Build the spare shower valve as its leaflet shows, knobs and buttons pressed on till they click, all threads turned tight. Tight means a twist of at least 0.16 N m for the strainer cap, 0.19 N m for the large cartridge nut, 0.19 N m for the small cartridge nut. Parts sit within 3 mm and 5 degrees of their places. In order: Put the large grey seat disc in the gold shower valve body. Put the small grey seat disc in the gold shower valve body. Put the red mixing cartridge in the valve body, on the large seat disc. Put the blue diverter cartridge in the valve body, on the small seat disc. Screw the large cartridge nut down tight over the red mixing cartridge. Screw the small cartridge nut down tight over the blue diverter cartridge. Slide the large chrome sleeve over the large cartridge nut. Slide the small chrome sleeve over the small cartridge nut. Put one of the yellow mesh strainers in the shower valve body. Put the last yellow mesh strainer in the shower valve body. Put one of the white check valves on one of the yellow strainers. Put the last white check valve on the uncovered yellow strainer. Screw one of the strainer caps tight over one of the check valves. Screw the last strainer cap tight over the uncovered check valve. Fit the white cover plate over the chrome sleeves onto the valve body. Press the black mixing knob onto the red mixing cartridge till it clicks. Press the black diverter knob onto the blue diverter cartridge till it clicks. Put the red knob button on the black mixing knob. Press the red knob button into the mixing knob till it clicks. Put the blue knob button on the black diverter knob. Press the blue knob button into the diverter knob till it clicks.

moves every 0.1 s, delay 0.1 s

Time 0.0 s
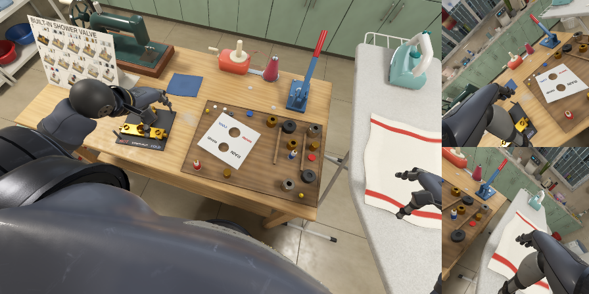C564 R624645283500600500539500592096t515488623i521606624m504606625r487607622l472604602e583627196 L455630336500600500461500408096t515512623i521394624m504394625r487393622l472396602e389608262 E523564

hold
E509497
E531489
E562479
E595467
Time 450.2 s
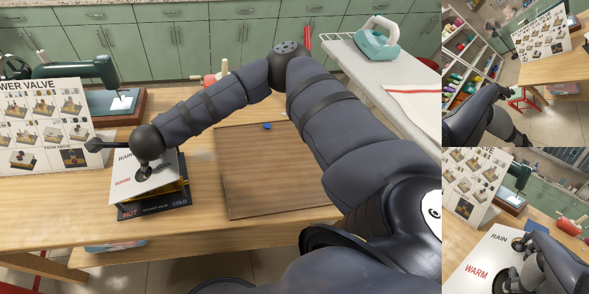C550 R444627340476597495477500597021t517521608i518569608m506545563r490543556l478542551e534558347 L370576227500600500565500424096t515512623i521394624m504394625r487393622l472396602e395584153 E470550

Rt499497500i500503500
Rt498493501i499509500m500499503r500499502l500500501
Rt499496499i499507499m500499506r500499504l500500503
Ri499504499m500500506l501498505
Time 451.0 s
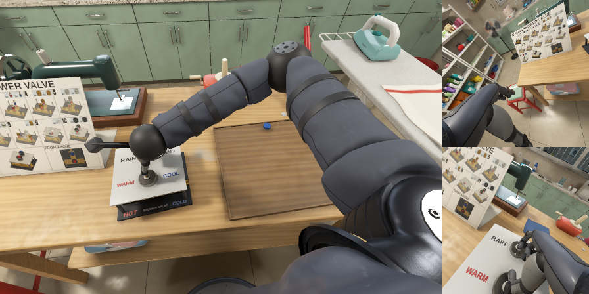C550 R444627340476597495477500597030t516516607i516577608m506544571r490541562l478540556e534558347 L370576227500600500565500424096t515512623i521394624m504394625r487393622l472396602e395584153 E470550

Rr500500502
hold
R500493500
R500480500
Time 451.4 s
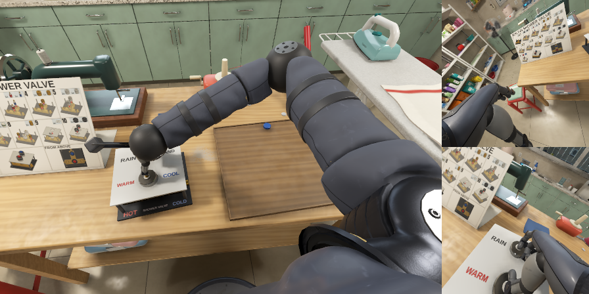C550 R444627340477597494477500597029t516517607i516577608m506544574r490540566l478539559e534558347 L370576227500600500565500424096t515512623i521394624m504394625r487393622l472396602e395584153 E470550

R500477500
R500487500
R500497500
hold
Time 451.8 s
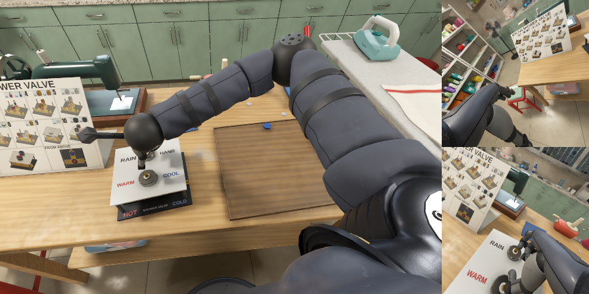C550 R444620340476597495477500597029t516517607i516577608m506544574r490540566l478539559e535554347 L370576227500600500565500424096t515512623i521394624m504394625r487393622l472396602e395584154 E470550

hold
Rt500499501i500501502m500500501
Rt501496508i500507510m500501512
Rt502486515i502517516m499513534
Rt499478514i505522513m499543546
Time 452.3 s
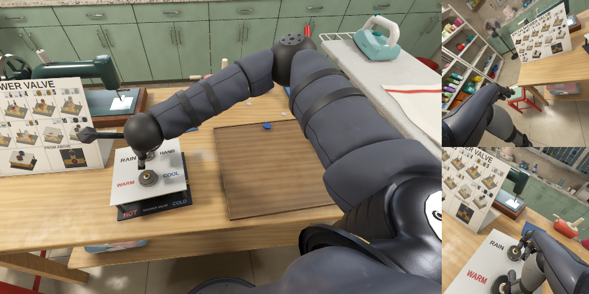C550 R444620340476597495477500597030t516516608i516579609m506544575r490540566l478539559e535554347 L370576227500600500565500424096t515512623i521394624m504394625r487393622l472396602e395584153 E470550

Rt500477507i507518505m501557535
Rt499487502m501540515
Rt499495500i503503500m501524502
Rt499498500i501501500
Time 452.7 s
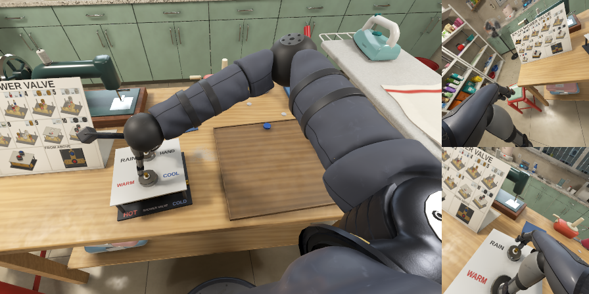C550 R444620340476597495477500597096t516490623i523605624m506596626r490540566l478539559e535554347 L370576227500600500565500424096t515512623i521394624m504394625r487393622l472396602e395584153 E470550

hold
hold
hold
R500500499500492499500
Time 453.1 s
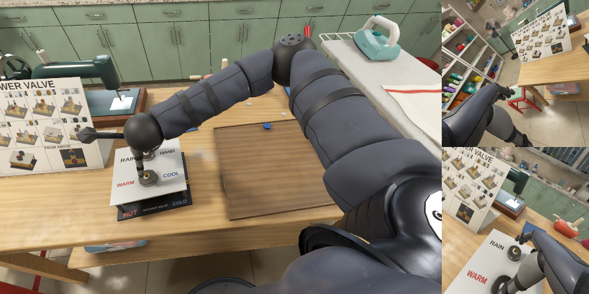C550 R444620340476597495477500597096t515488623i524606624m506606625r490540566l478539559e535554347 L370576227500600500565500424096t515512623i521394624m504394625r487393622l472396602e395584153 E470550

R500500498501484497500e509493501
R501500497501481497500
R502500496501482498500
R502499496501482498500
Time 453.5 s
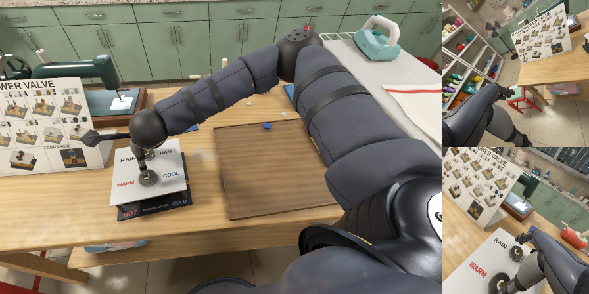C550 R444620339480598492462500593096t516488623i524606624m506606625r490540566l478539559e538552347 L370576227500600500565500424096t515512623i521394624m504394625r487393622l472396602e395584153 E470550

R501499496501481498500
R501500496501481498500e508493500
R501500496502482498500e507492500
R501500495502482498500e507493500
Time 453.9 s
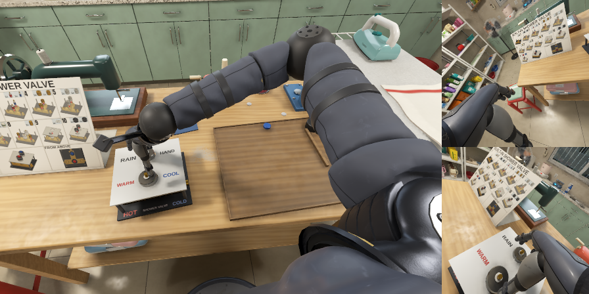C550 R445620337487599489435500576096t516488623i524606624m506606625r490540566l478539559e542550348 L370576227500600500565500424096t515512623i521394624m504394625r487393622l472396602e395584153 E470550

R502500495502482498500e507495500
R502500495502482499500e507495500
R501499495502482499500e503492499
R501500495502482499500
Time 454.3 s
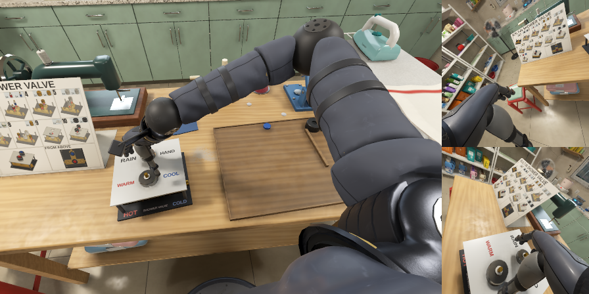C550 R446621335493599489417500556096t516488623i524606624m506606625r490540566l478539559e545548348 L370576227500600500565500424096t515512623i521394624m504394625r487393622l472396602e395584153 E470550

R501500495502481499500
R502499496502481499500
R502499495502482499500
R501500495502482499500
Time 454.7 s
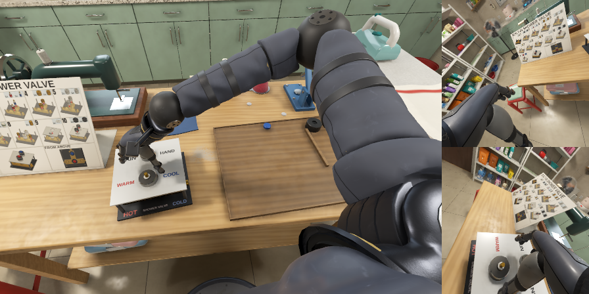C550 R447620333497600491406500533096t516488623i524606624m506606625r490540566l478539559e546545347 L370576227500600500565500424096t515512623i521394624m504394625r487393622l472396602e395584153 E470550

R501500495503482500500
R502500495503483500500
R502500495502485500500e500499500
R501500495502486500500e498500500
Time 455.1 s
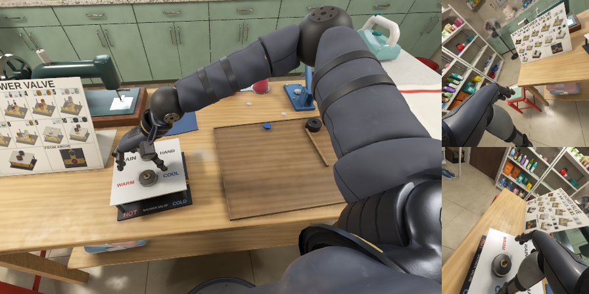C550 R448620331500600495400500504096t516488623i524606624m506606625r490540566l478539559e546544347 L370576227500600500565500424096t515512623i521394624m504394625r487393622l472396602e395584153 E470550

R501500496503486500500e501504501
R501500496503486500500e501506501
R502502498502487501500e501507501
R501513499501492501500
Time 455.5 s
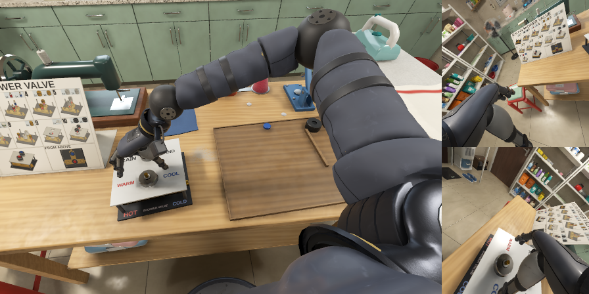C550 R448620329500600499401500483096t516488623i524606624m506606625r490540566l478539559e545545347 L370576227500600500565500424096t515512623i521394624m504394625r487393622l472396602e395584153 E470550

R500524500
R500523500
R500515500
R500509500
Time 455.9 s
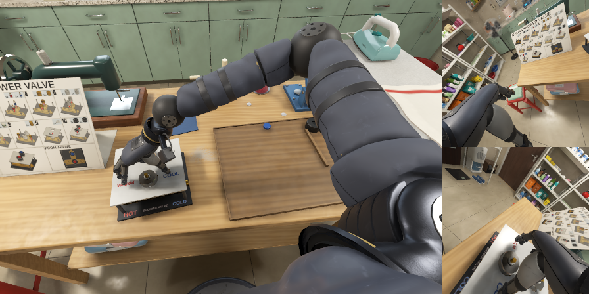C550 R448628329500600500403500476096t516488623i524606624m506606625r490540566l478539559e544550348 L370576227500600500565500424096t515512623i521394624m504394625r487393622l472396602e395584153 E470550

R501505500
R501503500
R501503500500500499500
hold
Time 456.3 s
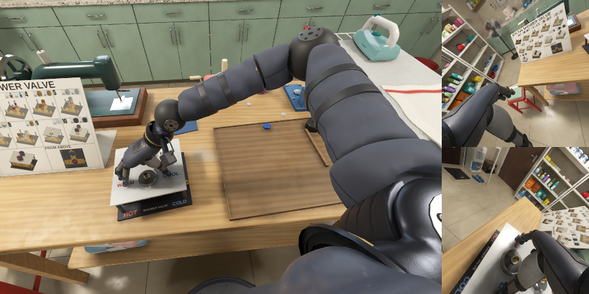C550 R448630329499600500403499476096t516488623i524606624m506606625r490540566l478539559e544552348 L370576227500600500565500424096t515512623i521394624m504394625r487393622l472396602e395584153 E470550

R501502500
R500496500
R500488500
R500478500
R500472500e503483498
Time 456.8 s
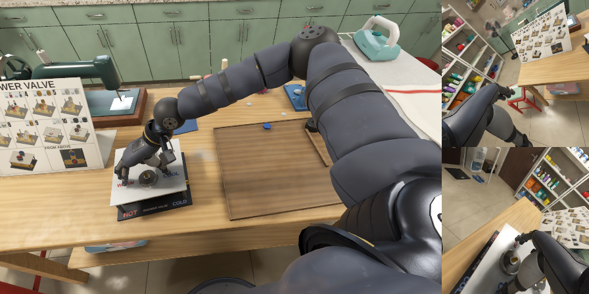C550 R448628329500600500403500476096t516488623i524606624m506606625r490540566l478539559e544551348 L370576227500600500565500424096t515512623i521394624m504394625r487393622l472396602e395584153 E470550

R501473499
R500477499
R500487500
hold
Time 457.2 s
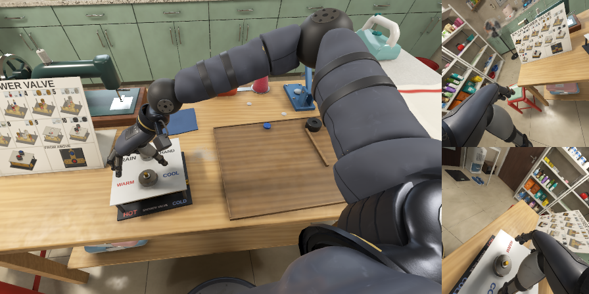C550 R448616329500600500403500476096t516488623i524606624m506606625r490540566l478539559e546544347 L370575227500600500565500424096t515512623i521394624m504394625r487393622l472396602e395584154 E470550

hold
hold
hold
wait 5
R510501505500504500500t499512501i500490501m500492500
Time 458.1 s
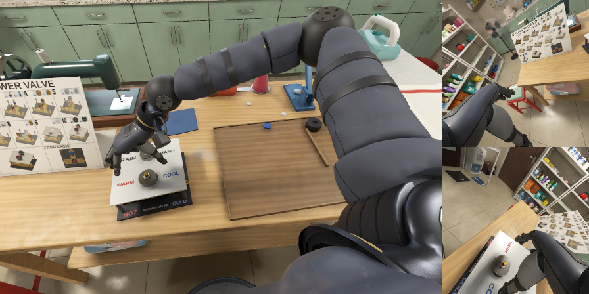C550 R448615329500600500403500476096t516488623i524606624m506606625r490540566l478539559e546544347 L370576227500600500565500424096t515512623i521394624m504394625r487393622l472396602e395584153 E470550

R522503511500507500500t499517501i500486501m500488500
R536504517500507500500t500515501i500487500m500488500e537500498
R545506522500506500500t500506500i500496500m500488500e545502495
R549507524500505500500t500503500i500495500m500495500e548507492
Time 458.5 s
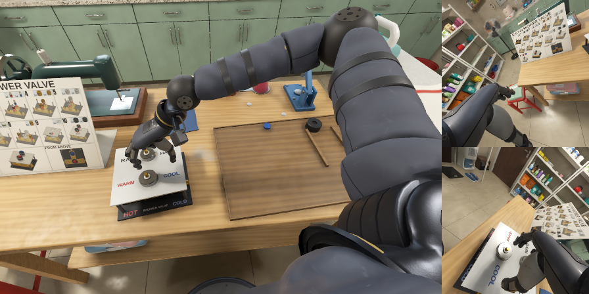C550 R460618335500600500401500485073t515504624i523591625m506594625r490540566l478539559e556544347 L370576227500600500565500424096t515512623i521394624m504394625r487393622l472396602e395585153 E470550

R549508524500504500500m500496500e549511489
R549507524500504500500t500507500i500497500m500499500r500500499e549510485
R549508524500505499500t500501500m500498500r499500500e544509483
R549508524500506499500t500499500e544510480
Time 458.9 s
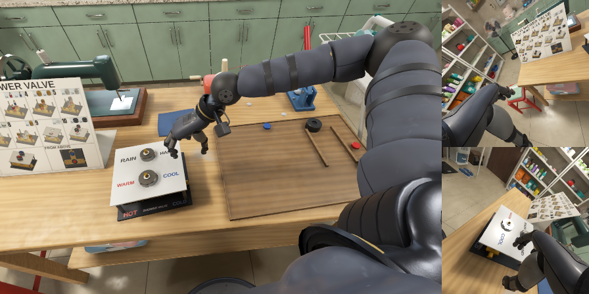C550 R481620345499600500400499492064t515509624i523587625m506588625r490540566l478539559e577547342 L370576227500600500565499424096t515512623i521394624m504394625r487393622l472396602e395584153 E470550

R549507524500508500500e540510478
R549508524499509500500e539510476
R549507524500509499500r501500500e535509475
R549508524500507499500e530508476
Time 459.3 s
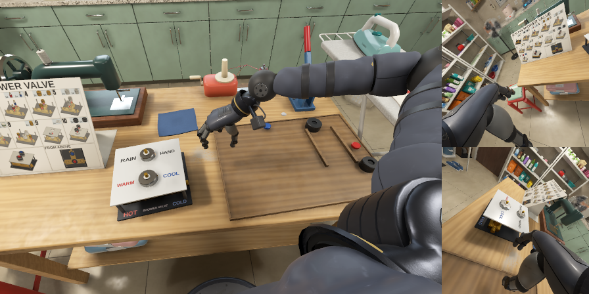C550 R500623355499600500400499502066t515507624i523587625m506587625r489540566l478539559e596552332 L370576227500600500565500424096t515512623i521394624m504394625r487393622l472396602e395584153 E470550

R549507525500505500500
R549507524500504500500
R549507524500505499500
R549508524500507499500
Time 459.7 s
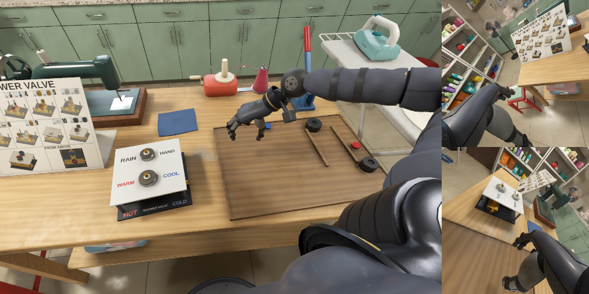C550 R524627366499600500401499512066t515507624i523587625m506587625r490540566l478539559e608556322 L370576227500600500565500424096t515512623i521394624m504394625r487393622l472396602e395584153 E470550

R549508524500508500500
R549508524500509500500
R549507525500509499500
R549507525500509499500
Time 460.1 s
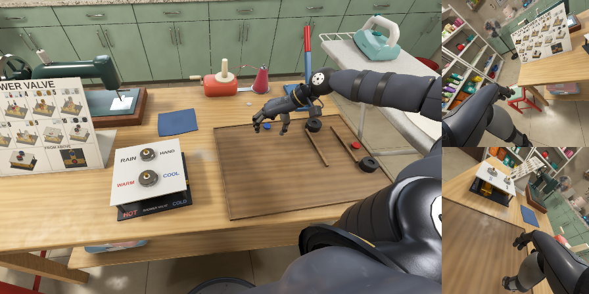C550 R545631377500600500403500524066t515507624i523587625m506587625r490540566l478539559e614558314 L370576227500600500565500424096t515512623i521394624m504394625r487393622l472396602e395584153 E470550

R549507524500509500500
R549508524500507500500
R549507524500505499500
R548507524500505499500
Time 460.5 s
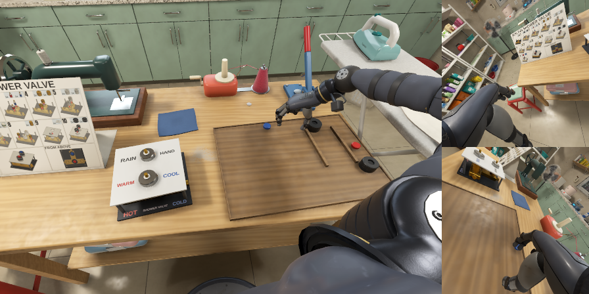C550 R564633386499600500406500535066t515507624i523587625m506587625r490540566l478539559e615559312 L370576227500600500565500424096t515512623i521394624m504394625r487393622l472396602e395584153 E470550

R547507524501505500500
R543507522501504500500
R538506519500504499500
R528504514500505499500
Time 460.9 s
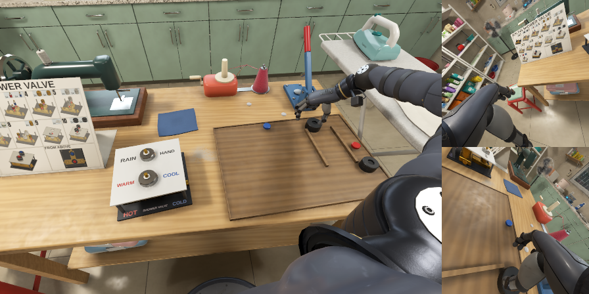C550 R587637397499600500409499542066t515507624i523587625m506587625r490540566l478539559e612559317 L370576227500600500565500424096t515512623i521394624m504394625r487393622l472396602e395584153 E470550

R519503509500505499500
R510501505
hold
hold
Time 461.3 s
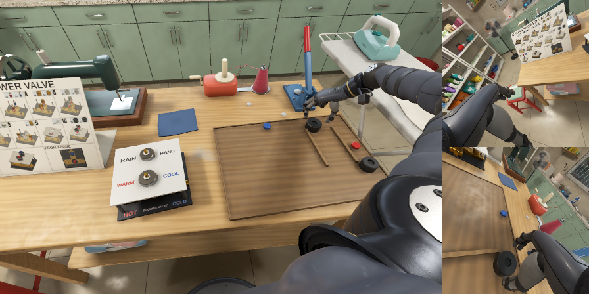C550 R594638401500600500411500546066t515507624i523587625m506587625r490540566l478539559e608561320 L370576227500600500565500424096t515512623i521394624m504394625r487393622l472396602e395584153 E470550

hold
hold
R499506500
R499512500
R499514500
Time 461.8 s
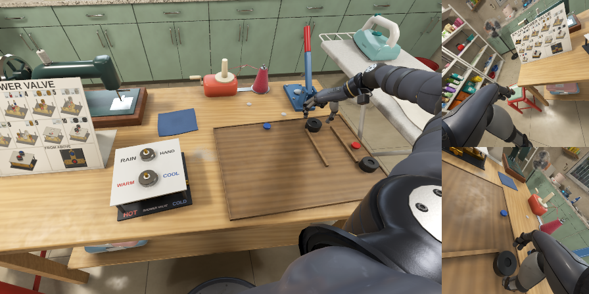C550 R594639401500600500411500546066t515507624i523587625m506587625r490540566l478539559e608561321 L370576227500600500565500424096t515512623i521394624m504394625r487393622l472396602e395584153 E470550

R500514500
R500511500
R500507500
R500504500
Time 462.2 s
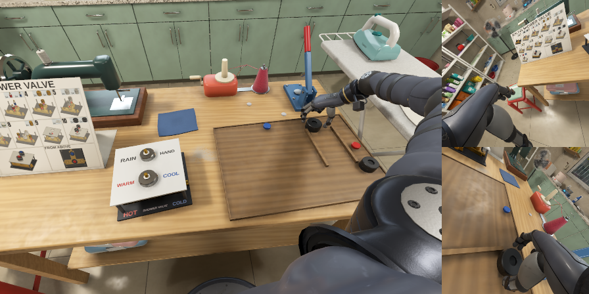C550 R594644401500600500411500546066t515507624i523587625m506587625r490540566l478539559e606563323 L370576227500600500565500424096t515512623i521394624m504394625r487393622l472396602e395584153 E470550

hold
hold
hold
R500500500t500505500i500495500m500495500
R500501500e501504497
